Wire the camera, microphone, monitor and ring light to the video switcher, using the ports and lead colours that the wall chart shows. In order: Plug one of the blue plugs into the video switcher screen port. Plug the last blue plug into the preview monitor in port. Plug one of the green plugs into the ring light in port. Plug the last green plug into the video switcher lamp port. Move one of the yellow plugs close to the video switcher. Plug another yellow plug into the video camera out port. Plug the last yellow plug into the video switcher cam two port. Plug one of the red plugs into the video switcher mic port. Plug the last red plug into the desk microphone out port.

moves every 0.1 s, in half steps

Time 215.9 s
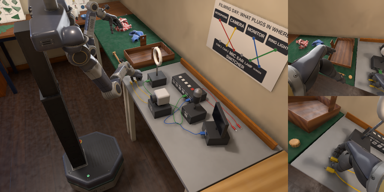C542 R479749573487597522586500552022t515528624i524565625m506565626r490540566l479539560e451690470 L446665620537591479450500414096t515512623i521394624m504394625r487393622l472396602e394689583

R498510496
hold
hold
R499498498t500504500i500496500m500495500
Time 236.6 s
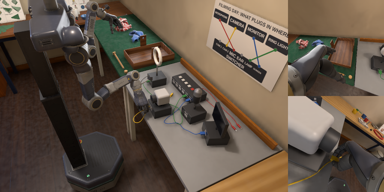C542 R499744486512599504533500406014t514533624i523561625m504561624r490543556l478542551e425697457 L446665620537591479450500414096t515512623i521394624m504394625r487393622l472396602e394689583

hold
hold
R500502500501500493500
R504502500505500487500
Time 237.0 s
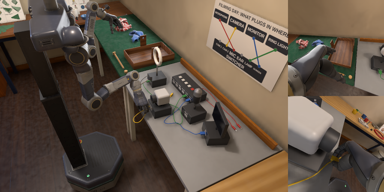C542 R500744486515599505533500406014t514533624i522561625m504561624r490543556l478542551e424697457 L446665620537591479450500414096t515512623i521394624m504394625r487393622l472396602e394689583

R507502501507498484500
R507500501507498484500
R503500501
hold
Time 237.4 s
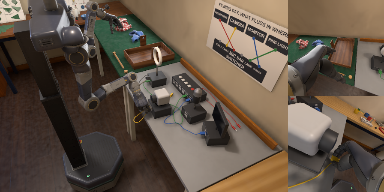C542 R501744487523597509534500406014t514533624i522561625m504561624r490543556l478542551e420697456 L446665620537591479450500414096t515512623i521394624m504394625r487393622l472396602e394689583

Rt503537482i498480492m502482491
hold
hold
Ri497483493m496483492
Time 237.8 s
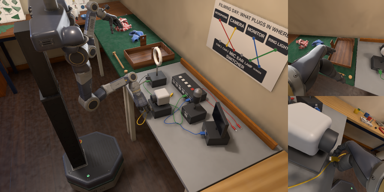C542 R501744487523597509534500406012t508533623i524558624m510563625r490543556l478542551e420697456 L446665620537591479450500414096t515512623i521394624m504394625r487393622l472396602e394689583

Rt509537482i497485493m495482491
Rt512536482m496480490
hold
hold
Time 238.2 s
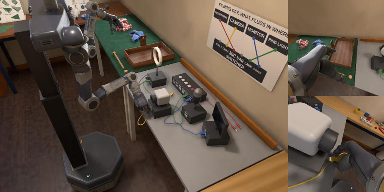C542 R501744487523597509534500406012t509533623i525558624m511563625r490543556l478542551e420697456 L446665620537591479450500414096t515512623i521394624m504394625r487393622l472396602e394689583

Rt512537482
hold
Rt513537481i496485493
hold
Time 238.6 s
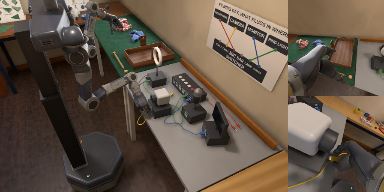C542 R501744487523597509534500406013t511533623i524559624m511563625r490543556l478542551e420697456 L446665620537591479450500414096t515512623i521394624m504394625r487393622l472396602e394689583

hold
hold
Rt510537481i496482492m495480489
hold
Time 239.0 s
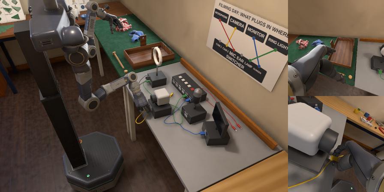C542 R501744487523597509534500406014t516532624i523560624m511561624r490543556l478542551e420697456 L446665620537591479450500414096t515512623i521394624m504394625r487393622l472396602e394689583

hold
Rm494482491
hold
hold
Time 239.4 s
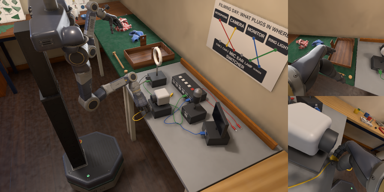C542 R501744487523597509534500406013t520532624i521562625m504558623r490543556l478542551e420697456 L446665620537591479450500414096t515512623i521394624m504394625r487393622l472396602e394689583

Rt503538481m500486493
hold
Rt499536483i499481493m501489495
Rt498530487i500484495m501492496
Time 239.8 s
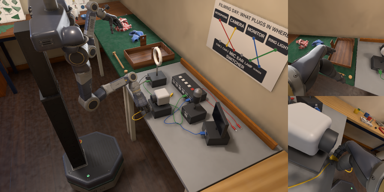C542 R501744487523597509534500406013t521532624i522562625m505558624r490543556l478542551e420697456 L446665620537591479450500414096t515512623i521394624m504394625r487393622l472396602e394689583

Rt496527489i500486495m501493496
Rt496524491
Rt497522492i498487495m499491496
Rt500520493i498489496
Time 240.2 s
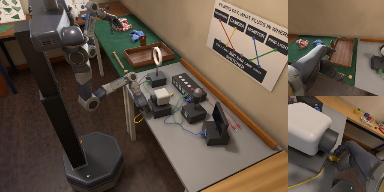C542 R501744487523597509534500406015t515532624i523561625m506562624r490543556l478542551e420697456 L446665620537591479450500414096t515512623i521394624m504394625r487393622l472396602e394689583

Ri499490497m499491496
Rt502520493i499491497
Rt502523491i499489496m500489495
R500498500497502497500t502524491i498488496
